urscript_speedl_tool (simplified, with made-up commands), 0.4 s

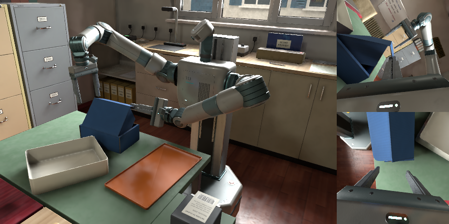R -383 470 1237, 9 100 1, -64 6 -76, 97. L -154 487 1173, -89 1 46, 17 -92 34, 2. Base. Camera 1401, 1 40 92, 100 -3 0

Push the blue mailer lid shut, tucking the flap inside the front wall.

right: speedl(in_tool([0.130, -0.015, 0.018, 0.15, -0.13, -0.40]), a=5)
right: rq_move(62)
left: speedl(in_tool([-0.010, -0.039, 0.000, 0.00, 0.00, 0.65]), a=5)
left: rq_move(255)
set_base([0.000, 0.000, 0.000])
